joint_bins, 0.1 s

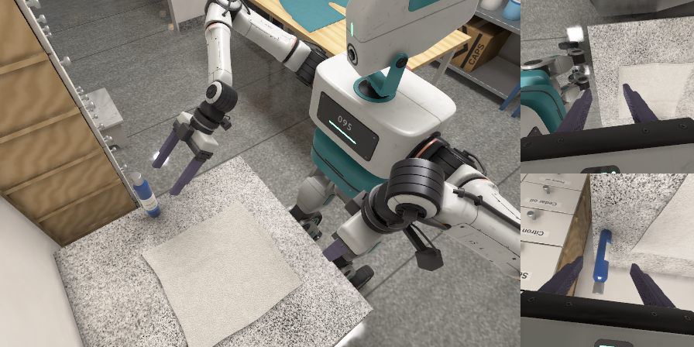R joints 133 42 -126 117 -112 57 -98, 580 -187 135, 73 1 -68, -1 100 0, 97. L joints 128 56 -90 102 127 -106 -30, 374 236 233, 0 -21 -98, 100 8 -2, 64. Torso joints 305. Base. Camera 660 368 817, -34 -50 -80, -82 57 0

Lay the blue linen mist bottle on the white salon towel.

127 127 126 127 123 126 132 193 127 129 128 128 127 128 123 128 128 128 128 128
